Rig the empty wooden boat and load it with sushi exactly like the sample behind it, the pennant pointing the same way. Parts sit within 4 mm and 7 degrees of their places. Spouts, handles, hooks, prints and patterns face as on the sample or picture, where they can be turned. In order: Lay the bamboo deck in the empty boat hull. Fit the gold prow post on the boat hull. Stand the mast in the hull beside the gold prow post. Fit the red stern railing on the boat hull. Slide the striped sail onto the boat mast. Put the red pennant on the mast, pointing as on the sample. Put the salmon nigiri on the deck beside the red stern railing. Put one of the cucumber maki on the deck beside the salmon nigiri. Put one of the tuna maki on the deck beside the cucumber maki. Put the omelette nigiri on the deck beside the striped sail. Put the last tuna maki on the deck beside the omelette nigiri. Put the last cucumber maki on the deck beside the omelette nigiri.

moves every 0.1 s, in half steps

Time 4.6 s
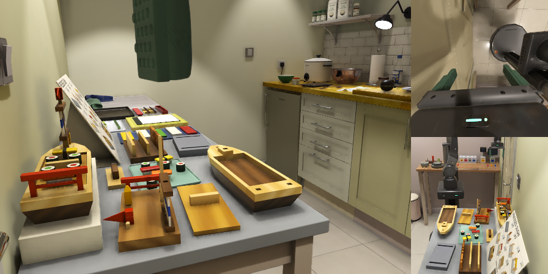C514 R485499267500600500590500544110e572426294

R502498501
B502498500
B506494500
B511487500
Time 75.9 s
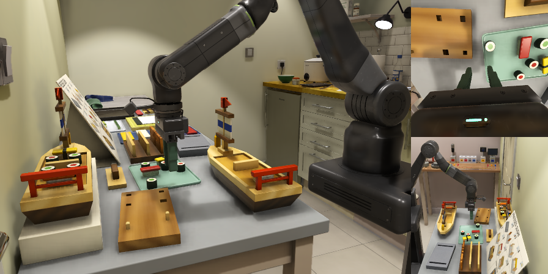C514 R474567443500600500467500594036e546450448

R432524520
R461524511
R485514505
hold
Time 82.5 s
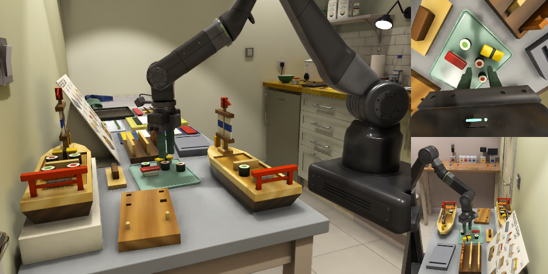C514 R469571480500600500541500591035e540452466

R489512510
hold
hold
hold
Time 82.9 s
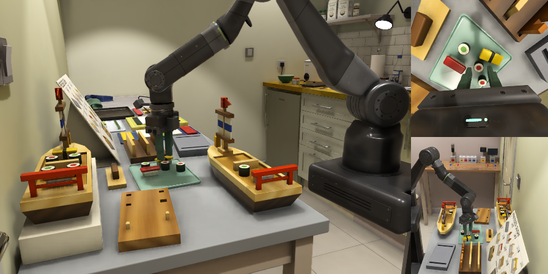C514 R468572481500600500542500591035e538454467

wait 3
R501498498
hold
R503500499
hold
hold
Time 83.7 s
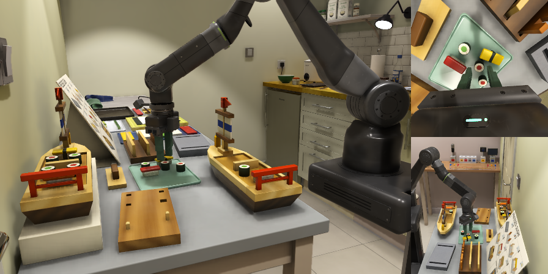C514 R468572481500600500542500591035e538454467

R503512499
R503528499
R503532499500502500500
R503526499
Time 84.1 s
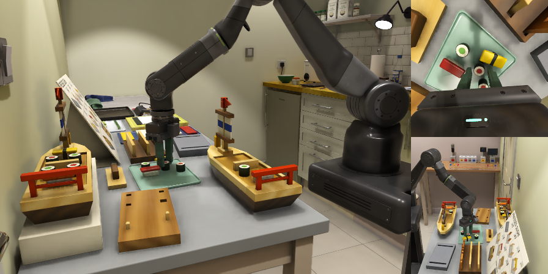C514 R468577481500600500543500590035e536456466

R503512499
hold
hold
R502500501499500502489
hold
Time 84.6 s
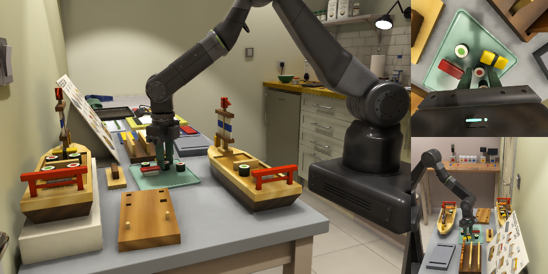C514 R468579481500600500543500590035e535457466

R503498499500500500500
hold
R503490499
R502478501
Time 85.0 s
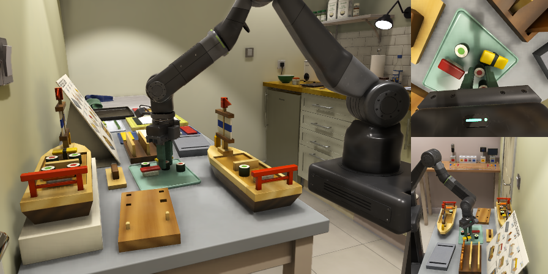C514 R468578481500600500543500590025e536457466

R509462493500496500500
R521446480500492500500
R539440458500484500500
R556446438500476500500
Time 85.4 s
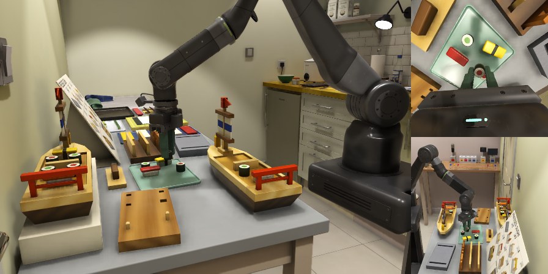C514 R472568476500600500537500593025e543450464

R570458426500472500500
R575466421500470500500
R578470425500470500500
R583474431500470500500
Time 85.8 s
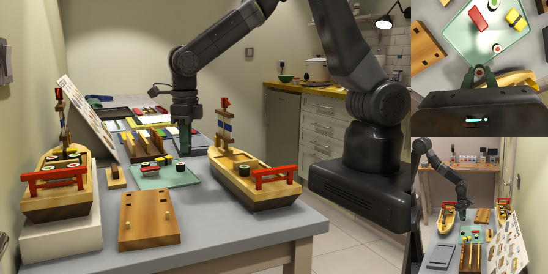C514 R487560460499600500516500599025e558440457

R591480438498468499500
R597484447498468499500
R600490457501468498500
R605496465501468498500
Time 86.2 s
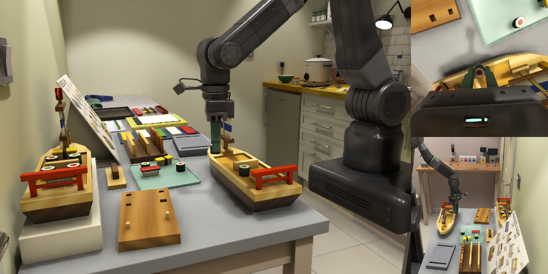C514 R508557447499600501492499600025e573433454

R606500471498468499500
R607504473498470499500
R590510479500474500500
R559518487500482500500
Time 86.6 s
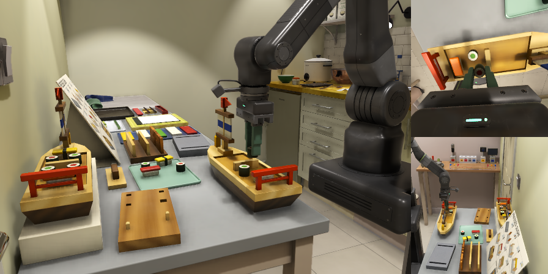C514 R529558441499600501470499595025e587428454

R530516492498492499500
R513508498499498497500
hold
hold
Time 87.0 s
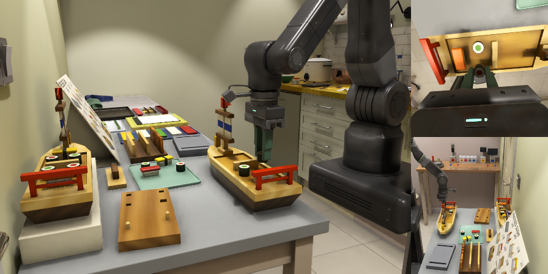C514 R533560440500600500466500594025e588428454

hold
hold
R501500503
hold
R501500503
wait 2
R501516503
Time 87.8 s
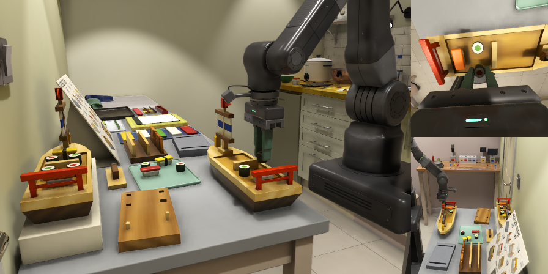C514 R533561440500600500466500594025e588428454

R501532503
R501534503
R502526501499500502507
R502514501
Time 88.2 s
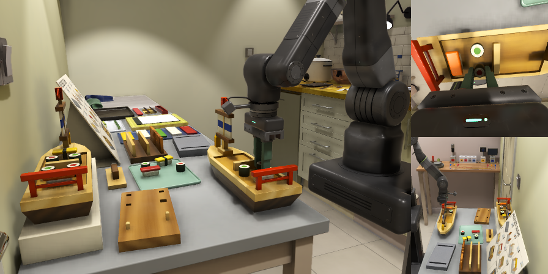C514 R533567440500600500466500594027e582430450

hold
hold
hold
hold
R501474503
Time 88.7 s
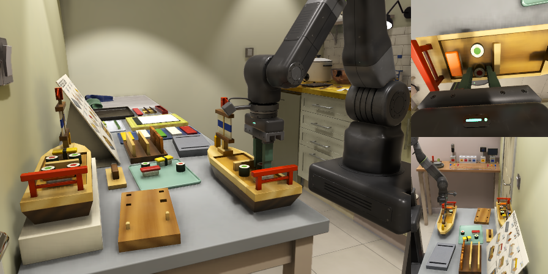C514 R533567440500600500466500594032e582430450

R495452504501498498500
R471456513503496490500
R439474524508494484503
R416492531508490479500
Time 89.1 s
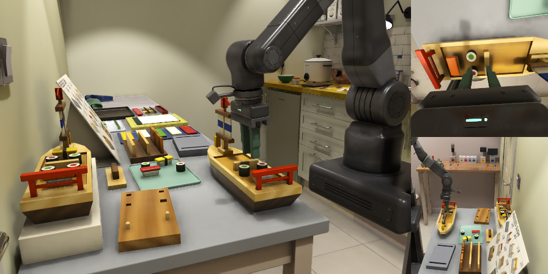C514 R524559444508600504463499593032e581430453

R411504535509488477500
R411510535512490477500
R410510537512490477500
R411510543512488479500
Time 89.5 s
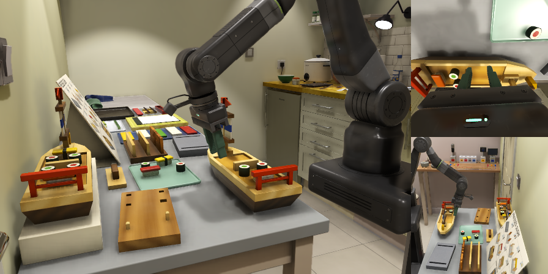C514 R504561451525596512455500589035e560440450

R416510547512488479500
R420510555512490479500
R422510563513490478500
R428508569515488479500
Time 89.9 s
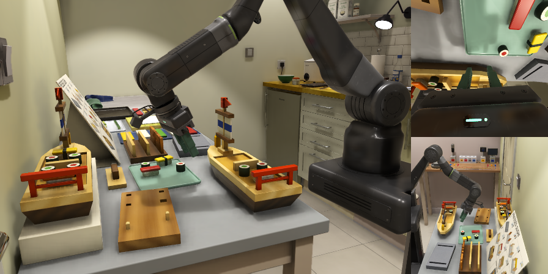C514 R487563464539589524448500585035e541454451

R432508574514488480500
R435508578514488480500
R437508579514490480500
R439512575516490481500
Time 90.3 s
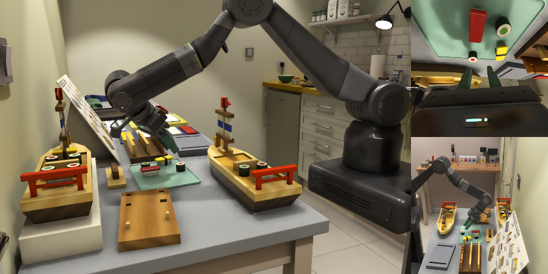C514 R472565481550579536441500581035e525471455

R443516571515490483500
R459520552512492488500
R478520529507494492500
R493510512
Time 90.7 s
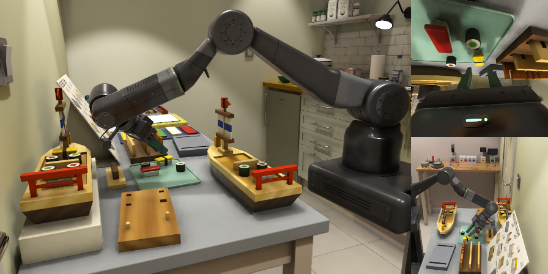C514 R465569490554572543437500578035e516486458

hold
R503498499
hold
hold
hold
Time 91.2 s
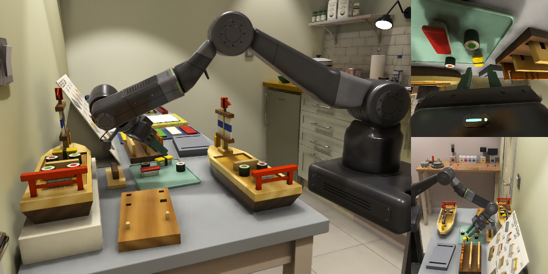C514 R464570490554572544437500578035e516487458

R501498498
R502498497
hold
hold
hold
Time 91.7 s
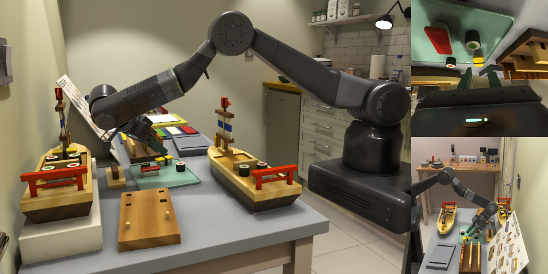C514 R464569490554572544437500578035e516487458

R502516501500504500500
R503534499500506500500
R503540499
R503532499
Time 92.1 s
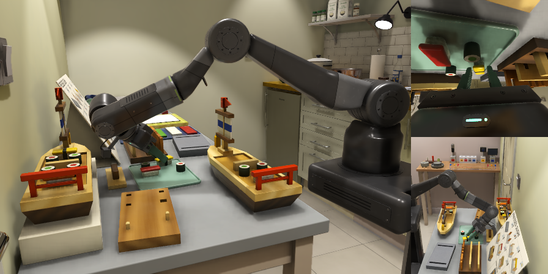C514 R464576490555572542439500579035e514491458

R502518501
hold
hold
R503498499500500500488
hold
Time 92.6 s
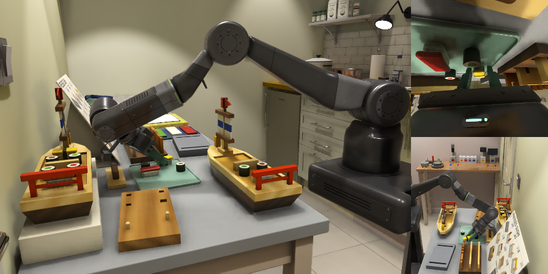C514 R464578490555572542439500579035e513492458

hold
hold
R503496499
R503484499
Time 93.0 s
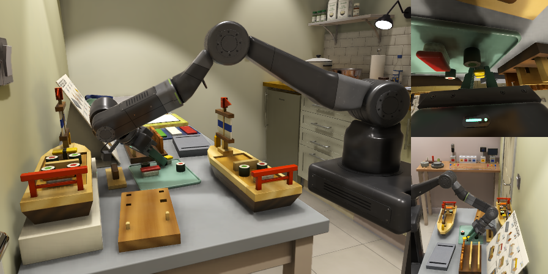C514 R465577490555572542439500579024e513492458

R503470499
R503450499
R505434499
R513418494500502500500
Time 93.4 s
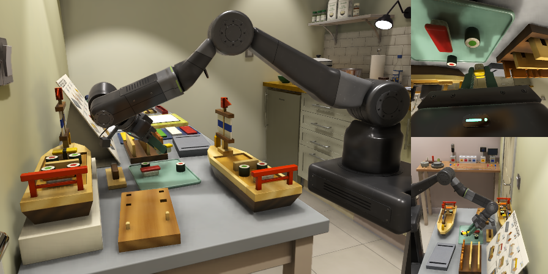C514 R465566490555572542439500580024e516486459

R526414483500506500500
R550430467500512500500
R571458456500516500500
R582486449500518500500
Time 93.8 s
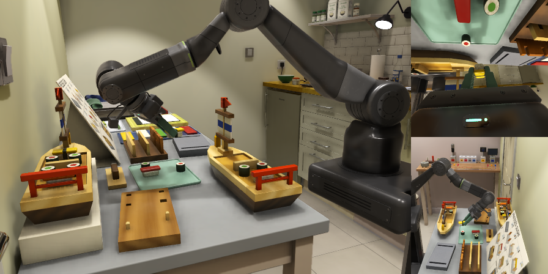C514 R476554482559572537447500585024e524472457

R587504445500518500500
R587514445500518500500
R584518445500520500500
R581522446500520500500
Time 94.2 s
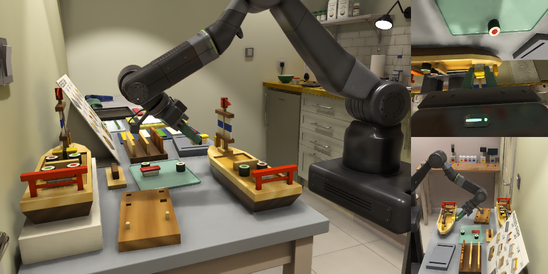C514 R494557470563572529459499591024e532462453

R576524450500516500500
R554524465498512499500
R530522481498508499500
R511514493
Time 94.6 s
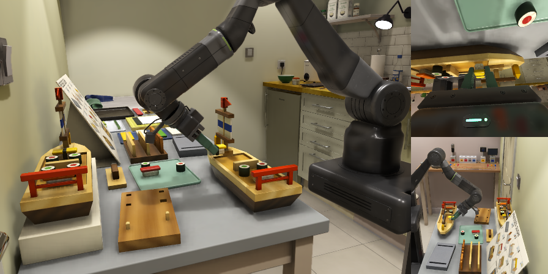C514 R504562463565572524466500594024e536459450

hold
hold
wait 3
R502500504
hold
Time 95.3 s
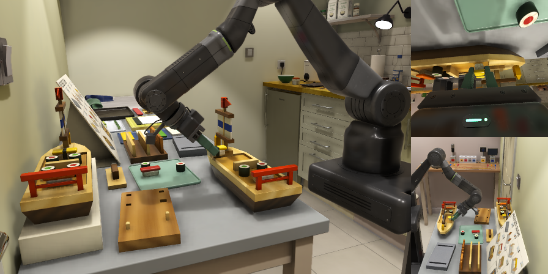C514 R504563463565572524466500594024e536459450

hold
hold
R517502506
R535504512
R542506516
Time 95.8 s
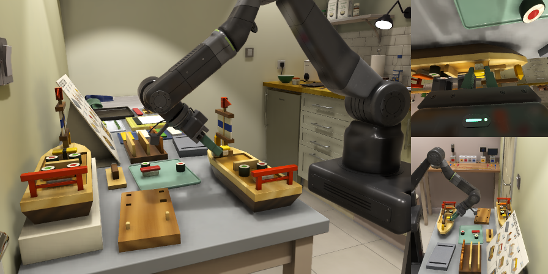C514 R508563465565572524466500594024e537457450

R540510515
R532512512
R524510510
R513510505
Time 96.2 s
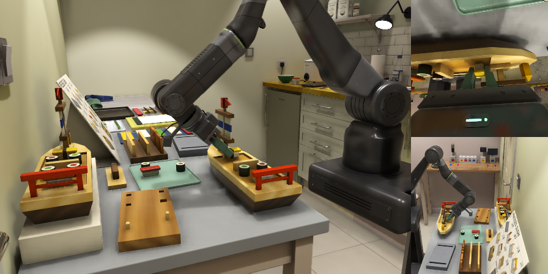C514 R515566467565572524466500594024e539455451

R506508501500498500505
hold
R500500500
hold
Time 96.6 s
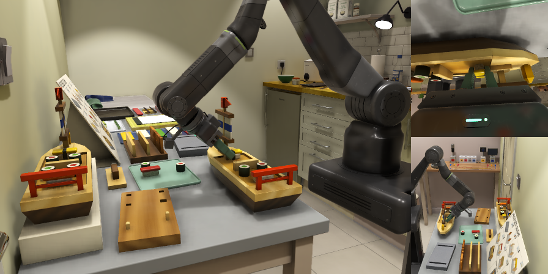C514 R515567467565572524465500594029e539456451

R502500501
hold
hold
hold
R481476493
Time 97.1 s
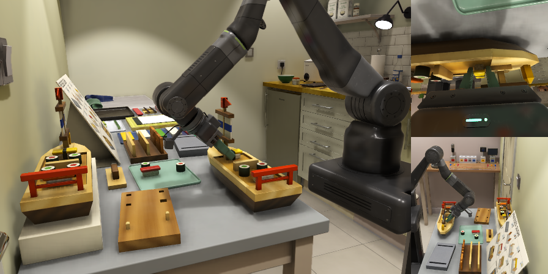C514 R515566467565572524465500594029e539456451

R458458489499500502500
R437468500497500510500
R423492519494502517507
R415510533492502521500
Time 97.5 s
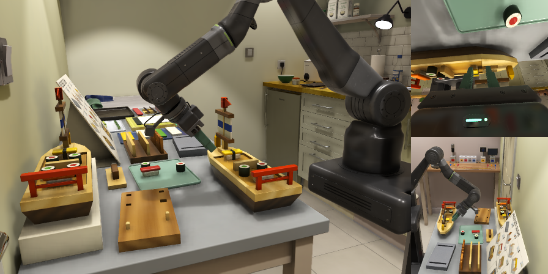C514 R500562468559578521466500594029e538456453

R414522539490500524500
R419530538492500525500
R427532536493500524500
R450530526494500517500
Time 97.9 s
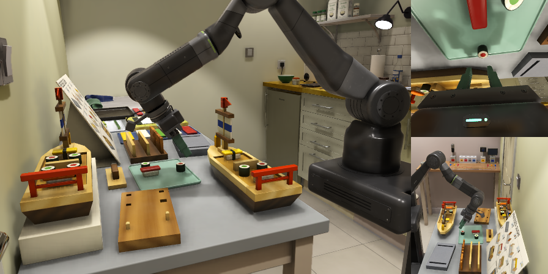C514 R483568476545588516466500594036e532461459

R473526514497500510500
R492514505
hold
R503498499
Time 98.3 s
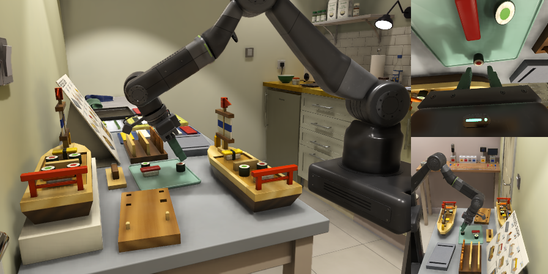C514 R481571477543589515466500594036e530464460

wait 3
R503498499
hold
R503498499
hold
hold
R502514501
R502528501
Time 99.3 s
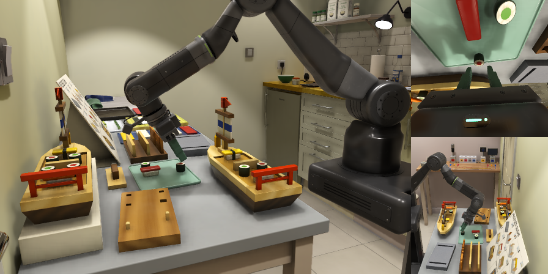C514 R481572477543589515466500594036e530464460

R502532501
R502526501
R503514499
hold
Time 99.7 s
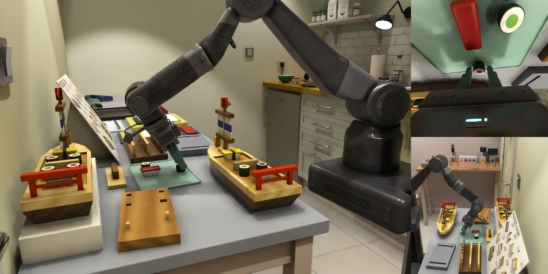C514 R481577477543589515466500594036e527467460

hold
R502498501499500502489
hold
R502498501500500500500
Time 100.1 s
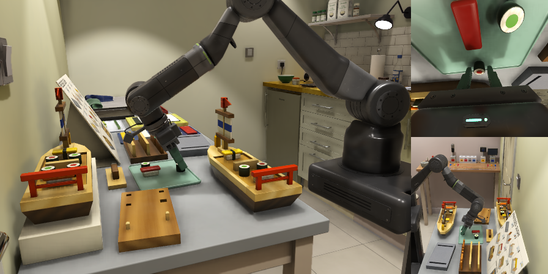C514 R481577477542589515466500594036e528467460

hold
hold
R503486499
R505470499
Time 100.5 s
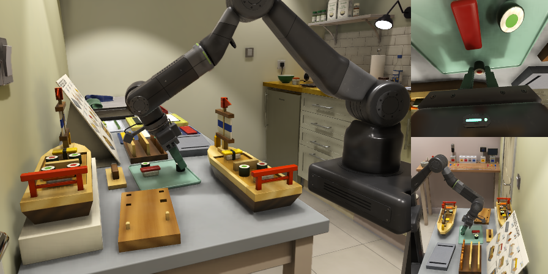C514 R481576477543589515466500594025e528466460

R523456488
R544448473
R564444459
R579446450
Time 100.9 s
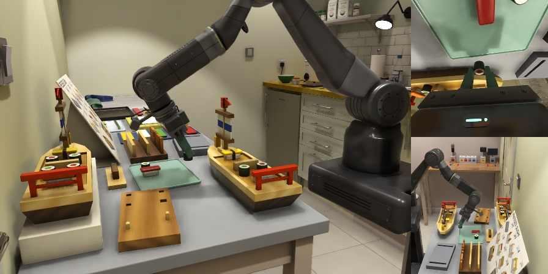C514 R489566472542589515466500594025e537456457

R587452448
R589456446
R589466446
R586478447
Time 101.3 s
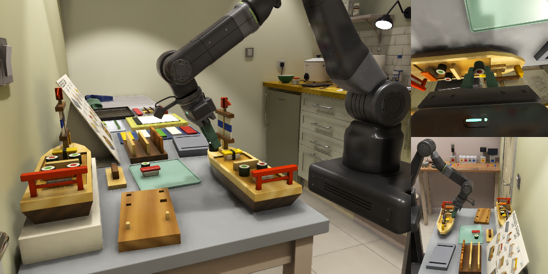C514 R508557460542589516466500594025e553444453

R562502463
R536518479
R513516494
hold
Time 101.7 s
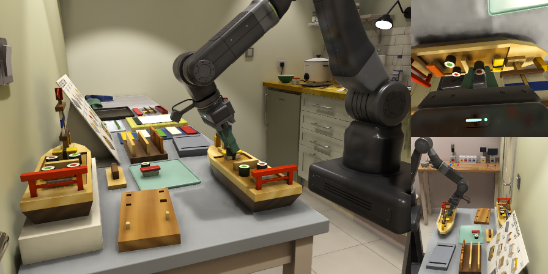C514 R516559454542589516466500594025e557441450

R502500501
hold
R502502501
R502516501
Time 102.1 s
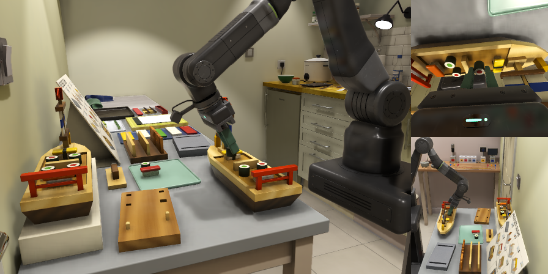C514 R516560454543589515466500594025e557441450

R502532504
R501534503
R502526501500500500506
R502514501
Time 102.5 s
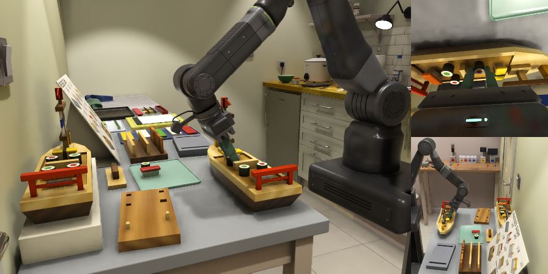C514 R517566454543589515466500594025e553444449

hold
hold
R502500501
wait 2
R502474501
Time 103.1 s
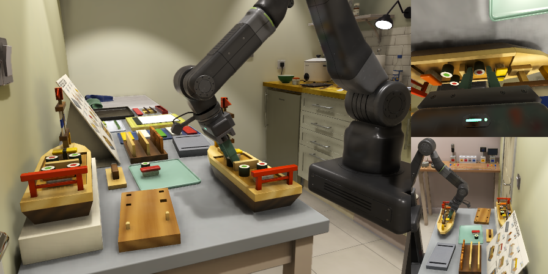C514 R517566454543589515466500594031e553445449

R495452504499502502500
R468458514497508510500
R436478525494516517504
R413498532493520524500
